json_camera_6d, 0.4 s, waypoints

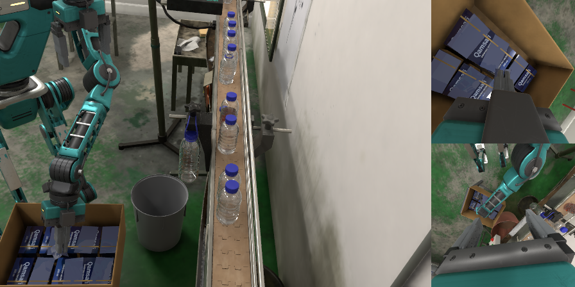R -299 -206 920, -10 76 64, 72 -39 57, 94. L -394 264 1026, -14 96 24, -81 3 -59, 2. Camera 1535, 10 -76 -64
{"right": {"position": [-0.299, -0.206, 0.920], "rotation": [-0.689, -0.516, 0.509, 0.718, -0.394, 0.574], "gripper": 0.094}, "left": {"position": [-0.394, 0.264, 1.026], "rotation": [0.574, 0.275, -0.772, -0.807, 0.028, -0.590], "gripper": 0.002}}

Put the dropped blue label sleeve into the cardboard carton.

{"right": {"position": [-0.299, -0.206, 0.920], "rotation": [-0.689, -0.516, 0.508, 0.718, -0.394, 0.574], "gripper": 0.094}, "left": {"position": [-0.394, 0.267, 1.028], "rotation": [0.575, 0.274, -0.771, -0.806, 0.028, -0.591], "gripper": 0.003}}
